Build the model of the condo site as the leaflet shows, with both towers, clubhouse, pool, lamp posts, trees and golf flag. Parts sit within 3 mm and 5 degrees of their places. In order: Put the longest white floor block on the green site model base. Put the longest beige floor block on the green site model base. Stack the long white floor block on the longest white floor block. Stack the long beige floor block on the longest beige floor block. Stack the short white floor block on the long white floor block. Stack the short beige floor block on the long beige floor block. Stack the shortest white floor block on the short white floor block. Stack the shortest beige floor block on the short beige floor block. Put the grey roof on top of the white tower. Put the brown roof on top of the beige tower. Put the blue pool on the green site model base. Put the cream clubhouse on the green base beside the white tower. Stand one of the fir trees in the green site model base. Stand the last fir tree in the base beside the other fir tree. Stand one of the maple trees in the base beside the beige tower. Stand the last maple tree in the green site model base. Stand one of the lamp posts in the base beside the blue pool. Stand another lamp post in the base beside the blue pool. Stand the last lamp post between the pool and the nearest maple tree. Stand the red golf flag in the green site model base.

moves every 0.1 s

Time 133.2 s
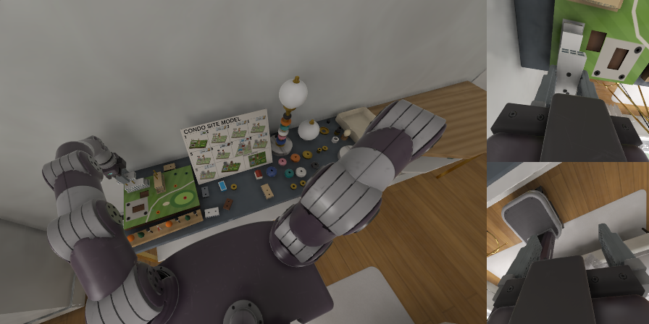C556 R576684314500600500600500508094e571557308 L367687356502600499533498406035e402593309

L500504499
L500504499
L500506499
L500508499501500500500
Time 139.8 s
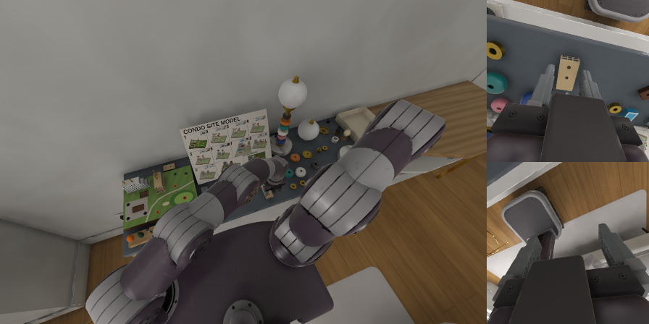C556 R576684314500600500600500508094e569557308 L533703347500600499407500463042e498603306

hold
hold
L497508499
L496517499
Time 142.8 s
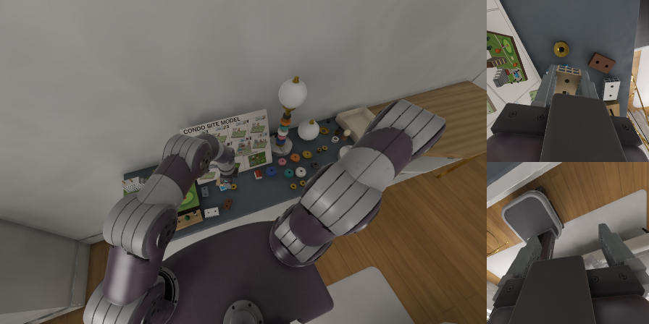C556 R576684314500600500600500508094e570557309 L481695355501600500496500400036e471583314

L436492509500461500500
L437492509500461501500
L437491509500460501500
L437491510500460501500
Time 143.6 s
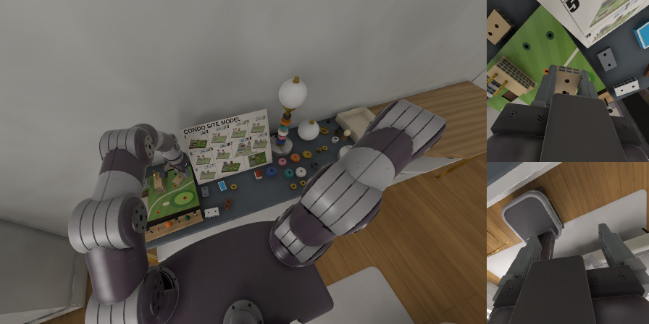C556 R576684314500600500600500508094e570557309 L428689363501600500591499459036e438579317

L436492508500461501500
L437491508500460501500
L438492509500460501500
L446494508500466501500
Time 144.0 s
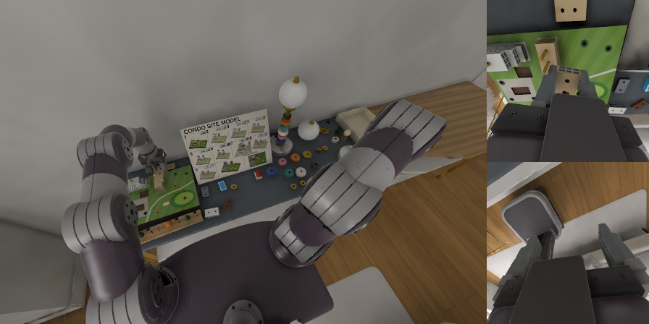C556 R576684314500600500600500508094e570557309 L402685367500600499599500515036e423584317

L459497505501475500500
L475498502501485500500
L490499501500493501500
L498499499
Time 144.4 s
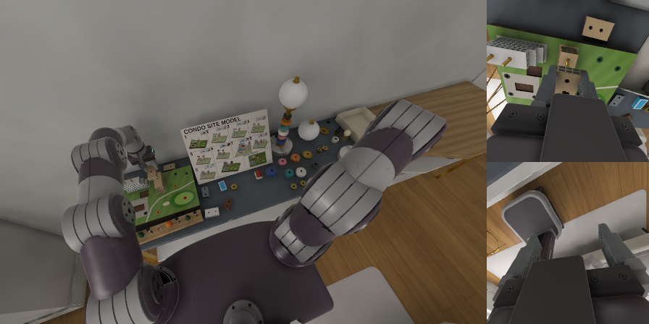C556 R577684314500600500600500508094e571557308 L394685368500600499594500534036e417588316

hold
hold
L500502500
L500504500501499500500
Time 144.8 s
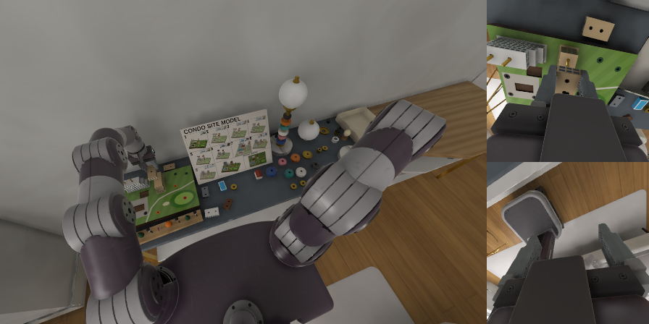C556 R576684314500600500600500508094e570557308 L394686368500600500594500534036e417589316

L500504500
L500504499
L500504499
L500504499
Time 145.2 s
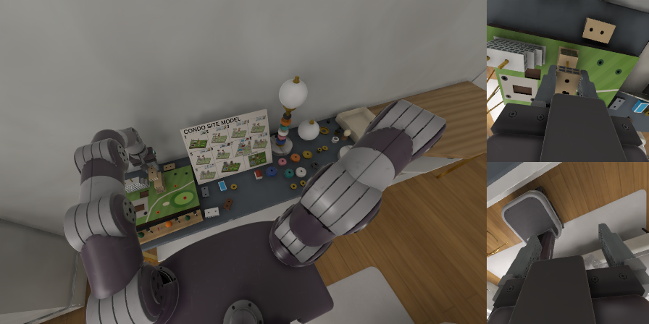C556 R576684314500600500600500508094e570557308 L394688369500600500594500535036e417590317

L500506499
L500508499
L500512499
L500515499
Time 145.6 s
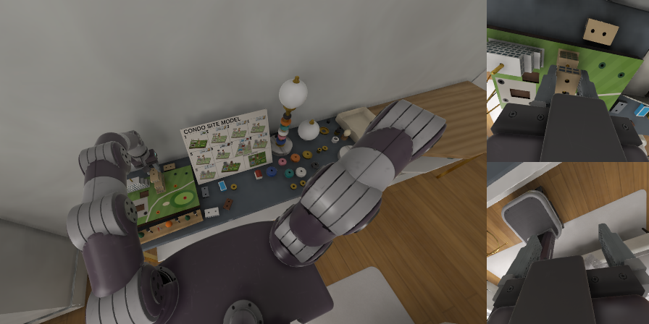C556 R576684314500600500600500508094e570557308 L394693369500600500594500535036e417593317

L500516499
L500515499
L500510499
L500505499
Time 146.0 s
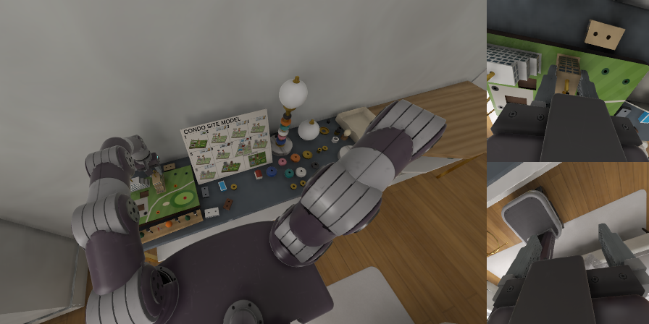C556 R576684314500600500600500508094e570557308 L394699368500600500594500535036e417599318

hold
hold
hold
L500500499500500500510
L500500499500500500507
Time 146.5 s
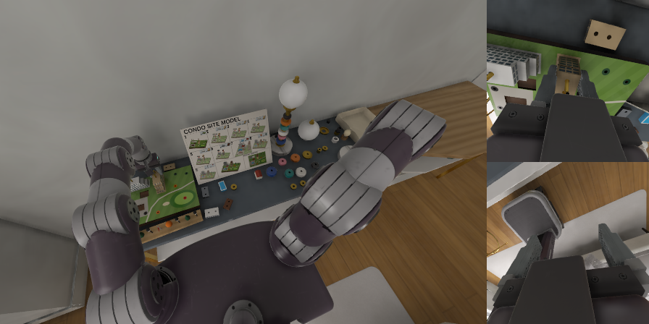C556 R576684314500600500600500508094e570557308 L394699368500600500594500535041e417599318

hold
hold
hold
hold
L500490499
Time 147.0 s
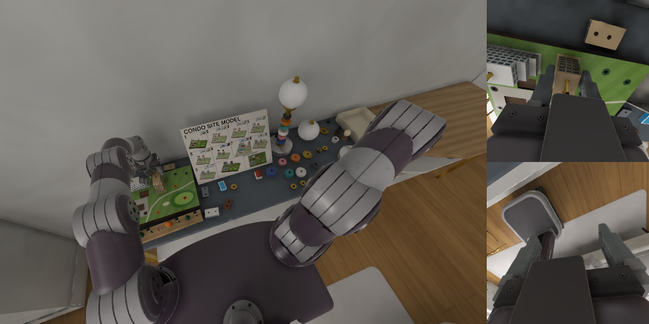C556 R576684314500600500600500508094e570557308 L394699368500600500594500535043e417599318

L501480498500499500500
L507472494500496500500
L516469489500491500500
L530478481500483500500
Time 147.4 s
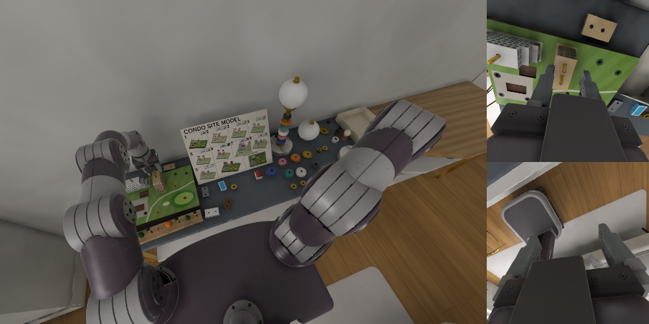C556 R577684314500600500600500508094e571557308 L397689366499600501591501541043e419588316

L542492473500476499500
L548504469500472499500
L549511468499471499500
L549514469499472499500
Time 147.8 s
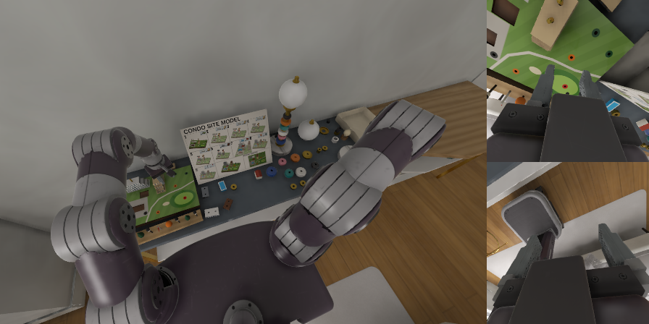C556 R576684314500600500600500508094e570557309 L416689355499600500569501573043e429577313

L549514469500472499500
L550514468500472499500
L550514468500472498500
L549514468500472498500
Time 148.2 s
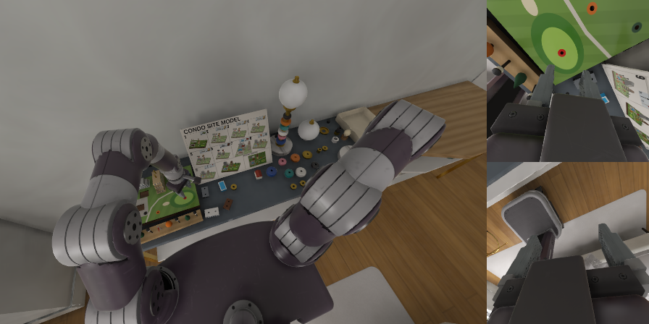C556 R576684314500600500600500508094e570557309 L438695342499600500533500594043e441575312

L549514468500472499500
L548514468500472499500
L546513470500473499500
L536510477500479499500
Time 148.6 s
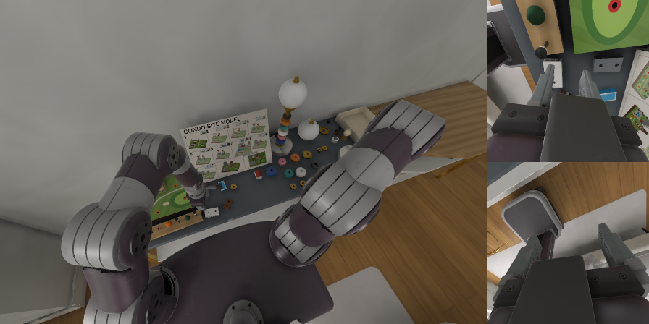C556 R576684314500600500600500508094e570557309 L456700330499600500498500600043e456576310

L524507484500486499500
L512504491500493499500
hold
hold
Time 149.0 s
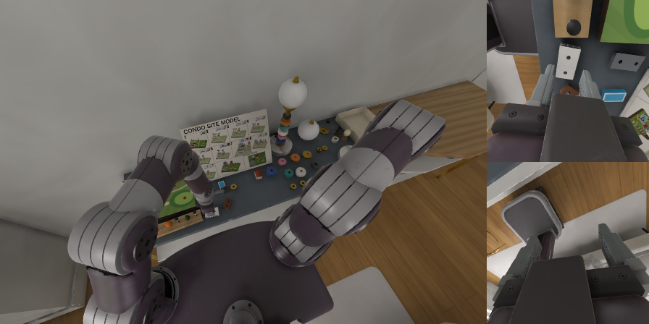C556 R576684314500600500600500508094e570557309 L464703325499600500480500598043e461578309

hold
L500508498500500499500
L499517497
L499519498
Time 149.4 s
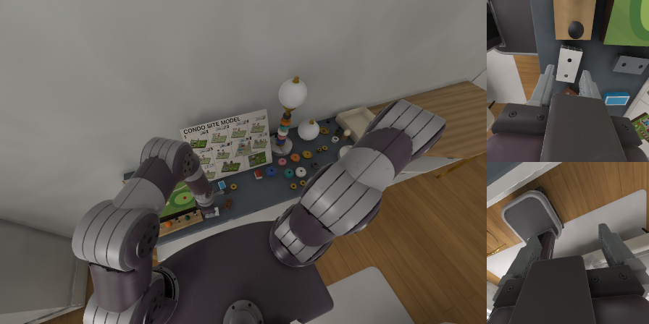C556 R576684314500600500600500508094e570557309 L464707325500600500480500598043e461581311

L499518499
L499514499
L500510499
L500507499
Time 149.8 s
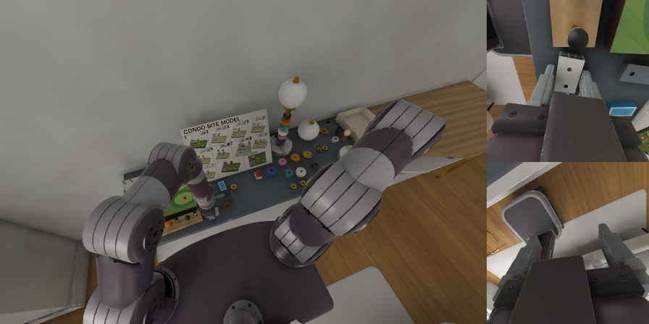C556 R576684314500600500600500508094e570557309 L464713324500600500480500598043e462587312

L500504499
L499501500
hold
hold
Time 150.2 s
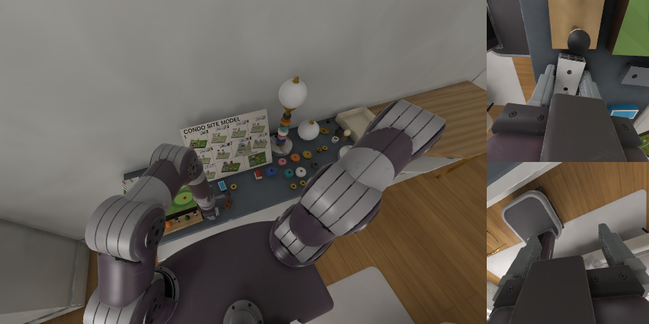C556 R576684314500600500600500508094e570557309 L464715325500600500480500598043e462588313

hold
L500499499500500500460
L500499499500500500460
L499500499500500500460
L499500499501500500490
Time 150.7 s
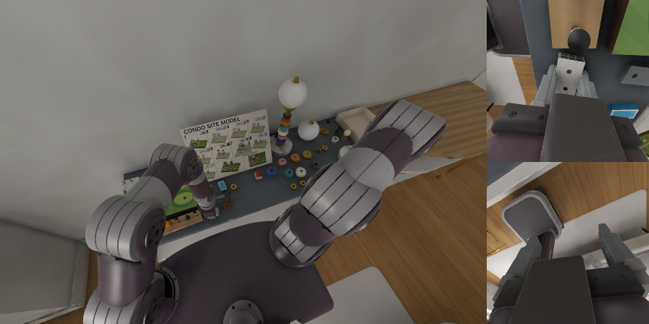C556 R576684314500600500600500508094e570557309 L464714325500600500480500598035e462588313

L499497499501500500490
L499491499500500500490
L499480499
L497469500500502500500
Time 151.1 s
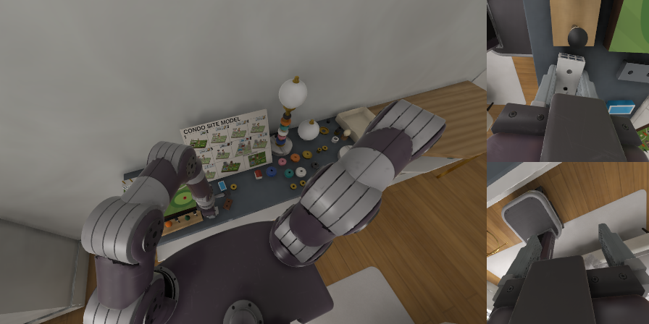C556 R576684314500600500600500508094e570557308 L464710324500600500480500598035e462584311

L487461503500511500500
L472458507499524500500
L459466511499534500500
L452480514500540501500
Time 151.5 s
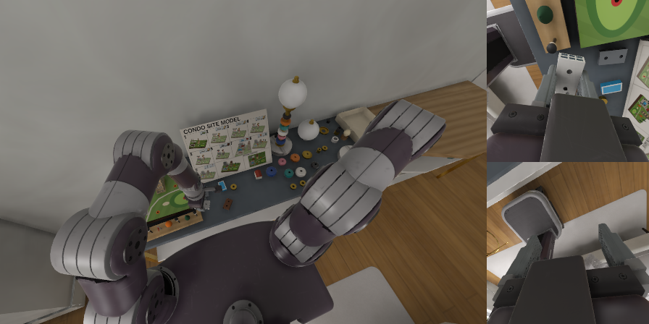C556 R576684314500600500600500508094e570557309 L454694328501600500511500599035e452570307

L450491515500542501500
L449494515500543502500
L449494515500543502500
L449495514500543501500
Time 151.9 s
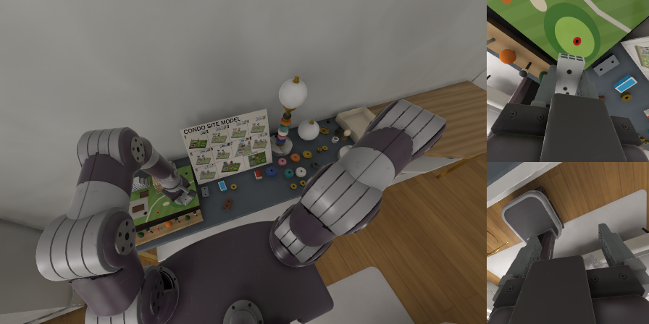C556 R576684314500600500600500508094e570557309 L436691333501600500562499579035e437569307

L449495514500543501500
L449495514500543502500
L449494514500543502500
L449494514500544501500
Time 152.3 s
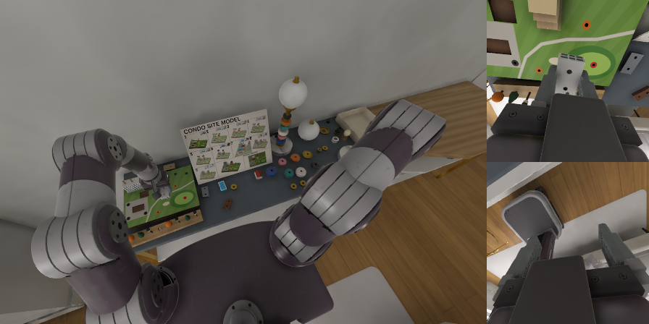C556 R576684314500600500600500508094e570557309 L412689341501600499598499518035e425572307

L450494515500544501500
L450495515501543501500
L449495514501543501500
L450494514500543502500
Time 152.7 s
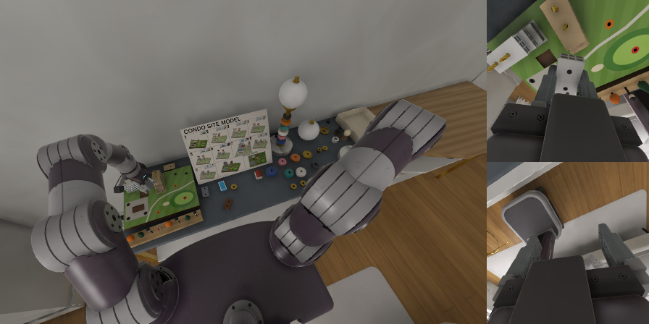C556 R576684314500600500600500508094e570557309 L391687347501600499589499455035e413577307

L450495514500543502500
L450496514500543501500
L457497512501537501500
L468499509501527501500
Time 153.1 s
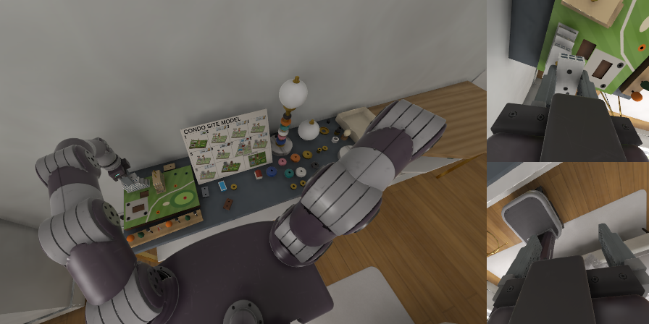C556 R576684314500600500600500508094e571557309 L371685353500600499548499412035e404587308

L481499505501517501500
L492499502
L498499500
hold
